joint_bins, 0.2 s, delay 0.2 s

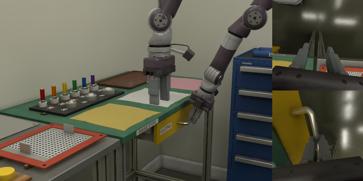R joints -14 64 74 18 -67 6 -11, 510 -99 762, 39 0 -92, -92 -1 -39, 12. L joints 33 42 18 94 1 27 -40, 410 411 989, -1 -1 -100, 11 99 -1, 44. Torso joints 848. Base. Camera -58 1333 1262, 50 -84 -23, -86 -51 -1

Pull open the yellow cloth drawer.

127 126 135 123 127 128 129 0 128 128 128 128 128 128 128 120 128 128 128 128
